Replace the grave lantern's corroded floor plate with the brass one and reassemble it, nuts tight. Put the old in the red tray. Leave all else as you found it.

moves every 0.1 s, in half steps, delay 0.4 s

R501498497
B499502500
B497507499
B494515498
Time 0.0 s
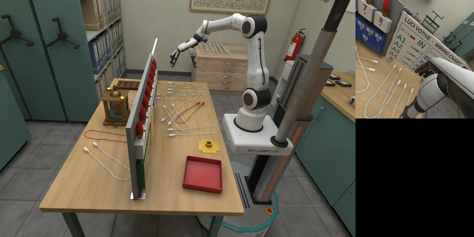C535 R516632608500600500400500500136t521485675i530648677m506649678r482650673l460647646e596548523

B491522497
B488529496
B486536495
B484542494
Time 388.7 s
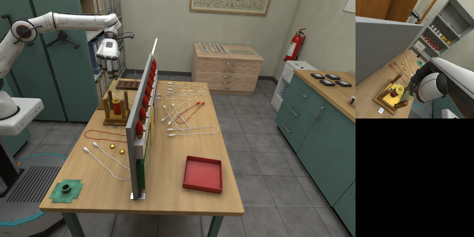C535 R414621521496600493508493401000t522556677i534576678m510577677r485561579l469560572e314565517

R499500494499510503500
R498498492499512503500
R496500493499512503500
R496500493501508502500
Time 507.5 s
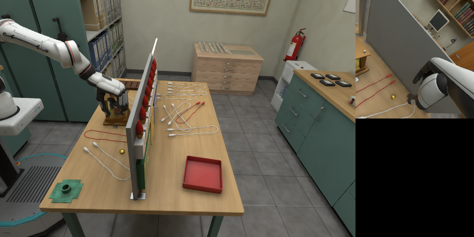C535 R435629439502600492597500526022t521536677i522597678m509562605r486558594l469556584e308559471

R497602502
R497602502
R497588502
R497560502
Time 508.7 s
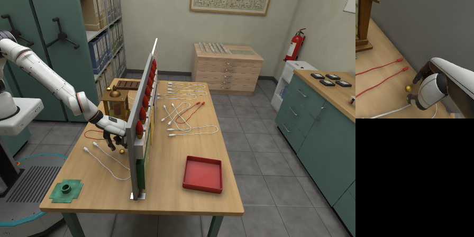C535 R436676437503600492596500527022t521536677i522597678m509562605r486558594l469556584e317569466

hold
hold
hold
R507502503
R512508504
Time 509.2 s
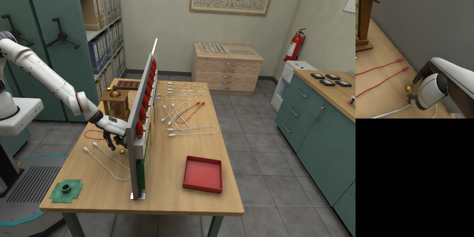C535 R436676437503600492596500527022t521536677i522597678m509562605r486558594l469556584e317568466

R508520505
R501526502
R498524501
R499516498
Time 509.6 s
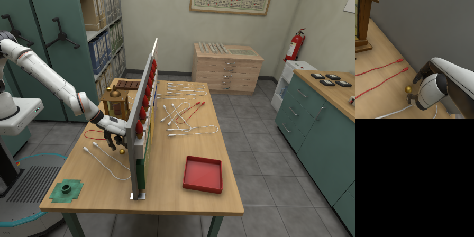C535 R437676437503600492596500527022t521536677i522597678m509562605r486558594l469556584e318569466

hold
Ri499501500
hold
Rt500504500i499497500
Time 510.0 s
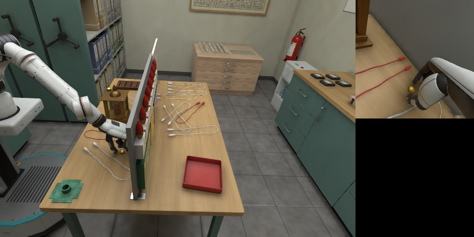C535 R438682438502600492596500527022t521536677i522597678m509562605r486558594l469556584e320572465

Rt500510500i500492500
Rt500513500i501488500
R497502502t500503499i500496499
Rt501507498i501492498m500500497r500500498l501500498
Rt501511496i502488496m500499495r500500496l501501496
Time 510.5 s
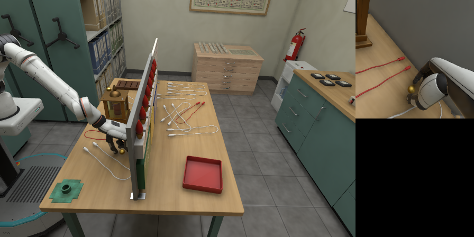C535 R438682438503600492596499527021t521537677i521596678m509562605r486558594l469556584e320572465

Rt501513497i502487497m500500495r500500496
Ri502489497m500500495r500500496l501501496
Rm500500496r500500496l501501497
Rm500500496r500500496l501501497
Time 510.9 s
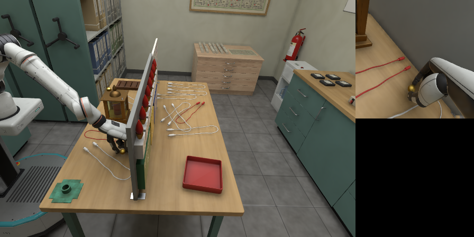C535 R438682438503600492596499527010t521544676i522590678m509562605r486558593l470556584e320572465

Rm500500496r500501496l500501497
R497498502m500500496r500501496l500501497
R497482502m500500496r499501496l500501497
R496462509m500500496r499501496l500501497
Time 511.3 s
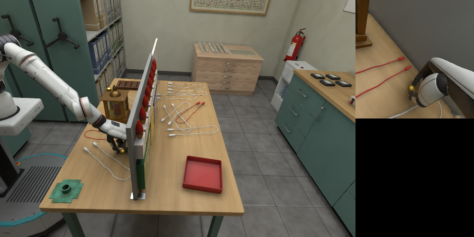C535 R438682438503600492596499526008t521546676i522588678m509562598r486558588l470557579e320572465

R494440536500504500500
R490430567498508501500t502511497m500501497r500502498l500501498
R487426583498510501500
R485426587500512500500
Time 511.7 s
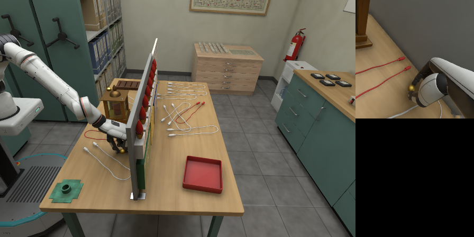C535 R438681438503600492596500527008t521546676i522588678m510562593r486558583l470558575e320571466

R485426587501512502500
R488426587499510503500
R488428587498510501500
R487428586500510500500
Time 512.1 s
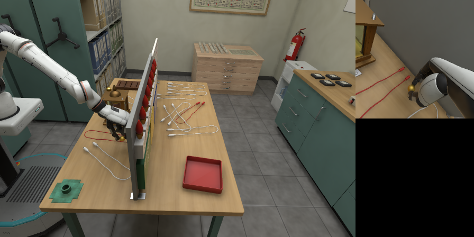C535 R436667450502600491598499522009t521546676i522588678m510563589r486560580l469560572e313562473

R487428586501510502500
R487430586501510502500
R487446586501510502500
R486462584498510501500
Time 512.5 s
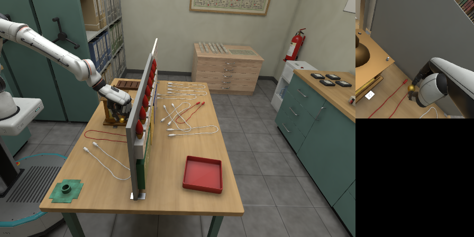C535 R433652469502600491599499513009t522546676i522588678m510563589r486560580l469560572e304554483

R488478568498508501500
R492488545501506502500
R496494521
hold
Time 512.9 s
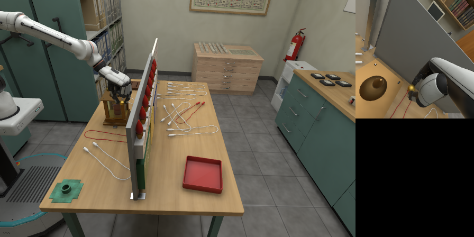C535 R431638487501600492600499505009t522546676i522588678m510563589r486560580l469560572e297549490

R497498499
hold
hold
hold
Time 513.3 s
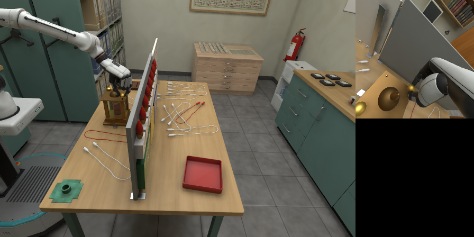C535 R429635498500600491600500499009t522546676i522588678m510563589r486560580l469560572e295549494

hold
R498498497
hold
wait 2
R497500499
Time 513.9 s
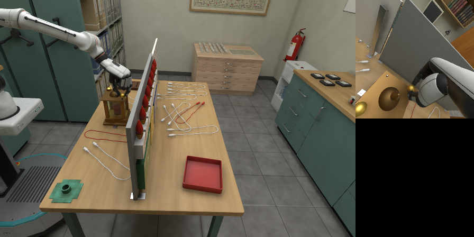C535 R429635498500600491600500500009t522546676i522588678m510563589r486560580l469560572e295549494

R496504498
R495508496
R496508498
R497508499
R497508499
R497498499
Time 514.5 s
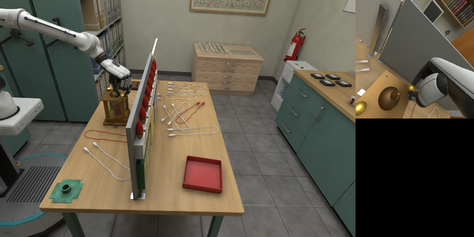C535 R429636498500600491600500500009t522546676i522588678m510563589r486560580l469560572e295549494

hold
hold
hold
hold
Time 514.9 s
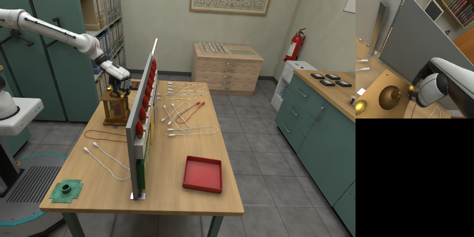C535 R429638498500600491600500500009t522546676i522588678m510563589r486560580l469560572e295549494

hold
R497494499
R497492499
R499492498
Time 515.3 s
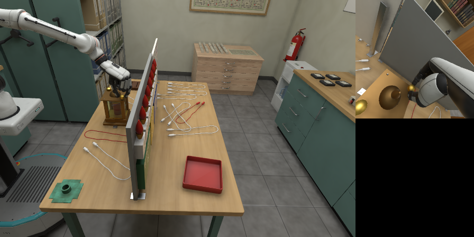C535 R429637498500600491600500500009t522546676i522588678m510563589r486560580l469560572e295549494

R499492498t503512497i501489497m500501500r499501499
hold
hold
hold
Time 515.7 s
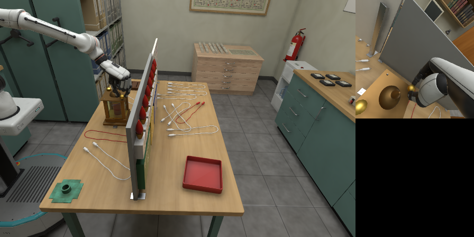C535 R429636498500600491600500500009t522546676i522588678m510563589r486560580l469560572e295548494

R496500500
Rt500512497
R496502500
R497506499
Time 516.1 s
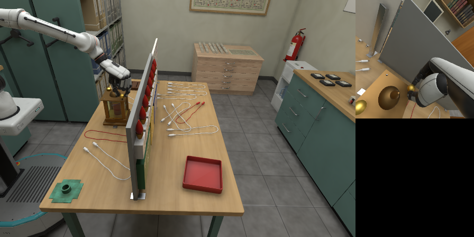C535 R429636498500600491600500500009t523546677i522588678m510564589r485561579l469560572e295548494

R497508499
R497508499
R497508499
R497508499
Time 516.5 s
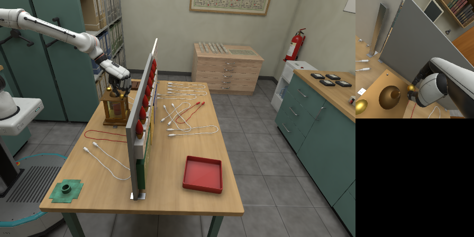C535 R428636498500600491600500500009t523546677i522588678m510564589r485561579l469560572e295548494

R497508499
R497498499
hold
hold
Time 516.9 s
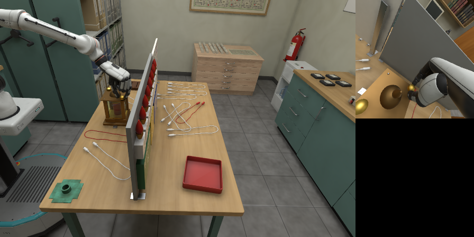C535 R428638498500600491600500500009t523546676i522589678m510564589r485561579l469560572e295549494

hold
hold
hold
Rt500507498i501491498
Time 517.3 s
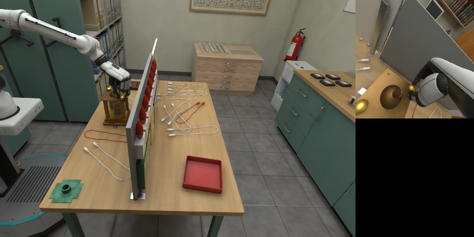C535 R428639498500600491600500500009t522546676i522590678m510564589r485561579l469560572e295549494

Rt500502499i500497499
Rt500499500i500501500
Rt500499500i500501500
Rt500498500i500502500
Rt500497500i500502500
Rt500494500i500504500m500500503r500499502l500499502
Ri500503500m500497506r500498506l501498505
Ri500501500m499498510r500498505l502495506
Rm499499505r500498509l501499505
Rm500500503l500499503
Rt499500500m500500503r500499506l500500502
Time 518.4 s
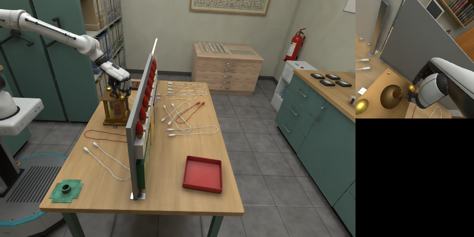C535 R428639498500600491600500500017t522541676i522594678m510564591r485560581l469559573e295549494

Rl500500502
Rm500500503r500500503l501500502
Rm500500503l501500502
Rm500500503l501500502
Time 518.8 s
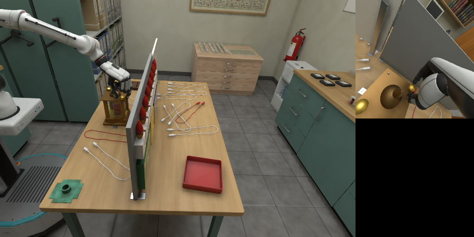C535 R428639498500600491600500500018t522539676i522595678m509562598r486557590l469556579e295549494

R499500498m499500503l500500502
R502500499m499500503l500500502
R503502501499500503500m500501503
Rm500501502l501499501
R500500500
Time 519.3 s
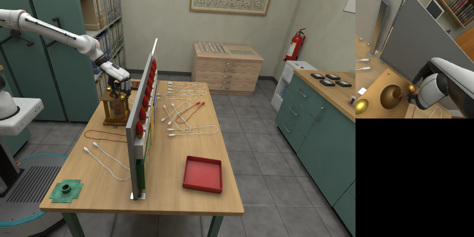C535 R428639498500600491600500500018t521539676i522595678m509561602r486557594l470556582e295549494

hold
hold
Rt500503500i499496499
Rt500504500i500494499
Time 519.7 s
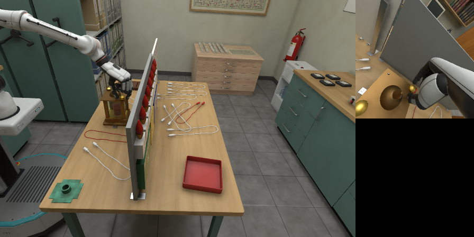C535 R429639498498600491600502500018t521539676i522595678m509562605r486557594l469556584e297549494

Rt500504500i500494500
Rt500504500
Rt500499500i500496500
Ri500494500
Rt500502500i500498500
Rt501506499i501495498m500500498r500500498l500501499
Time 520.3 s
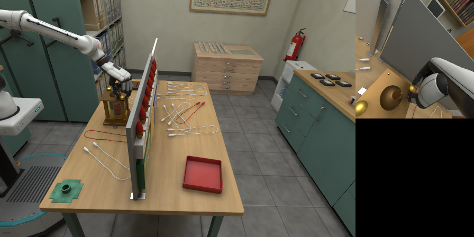C535 R429639498498600491600502500013t521542676i522590678m509562605r486557594l470555584e297549494

Rt501508498i501493497m500499495r500500496l501500496
Rr500500496l501501496
Rt500508498i501492498m500500495r500500496l501501496
Rm500500495r500500496l501501496
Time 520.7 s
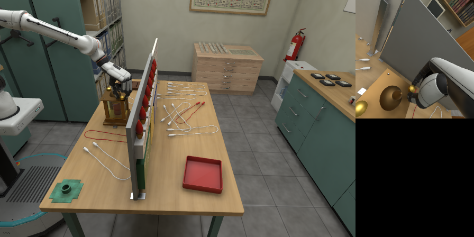C535 R429639498499600491600501500011t521542677i522587679m509562606r486557594l470555584e297549494

Ri501492498r500501496
Rm500500496r500501496l500501497
Ri501491498m500500496r500501496l500501497
Rt501509499m500500496r500501496l500501497
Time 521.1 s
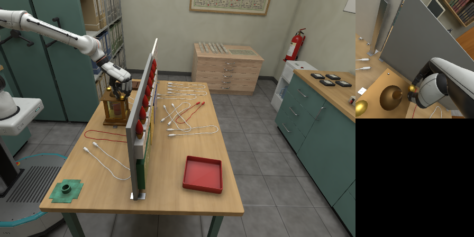C535 R429639498498600491600502500010t521543676i522587678m509562600r486557589l470557580e297549494

Rt501509498m500500496r500501496l500501497
Rm500501496
Rr499502498l500501498
Rt501509498i502490497m500502498
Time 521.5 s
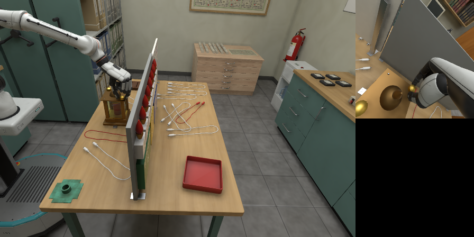C535 R429639498498600491600502500010t521543676i522587678m509562595r486558584l470558575e297549494

Rr499502499
Rt501510498m500501499r500502499
hold
Rt501509498i501491498m500500501r500499501l500500501
Rt500498500i500501500m500499503r500498503l500499502
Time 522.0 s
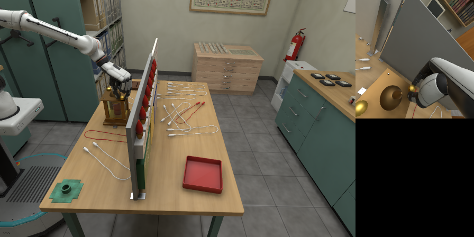C535 R429639498498600491600501500010t521544677i522587678m509563590r486560580l469559572e297549494

Rt499495500i500505500m500499504r500498504l501499503
Rt494496500i505503500m500500504l501499503
Rt488501500i512499500m500500503r500500503
Rt483506500i516494500m500500503l500500502
Rt486509500i514492500r500500502
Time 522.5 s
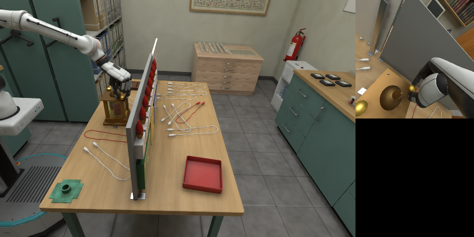C535 R429639498498600491600502500012t521542677i522588679m509564591r486559582l469559573e297549494

Rt494509499i506491499m500500502r500500502l501500502
Rt503511499i498490498m500500502
Rt509511499i494488497r500499502
Rt510507500i493489497l500500501
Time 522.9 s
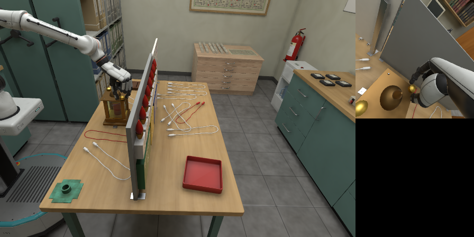C535 R429639498498600491600502500010t506543677i537586679m509563595r486559585l469558576e297549494

Ri494490497m500500501
Rt509505499i494492496
Rt510505498i493492496
Rt512505498i492493496
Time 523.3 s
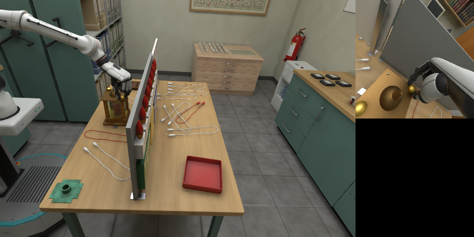C535 R429639498499600491600501500000t505552677i540581679m509563598r486558587l470558578e297549494

Rt513506498i492492497
Rt514507498i493491497m500500501r500500501
Rt513509497i494490496
Rt512510497i496489496
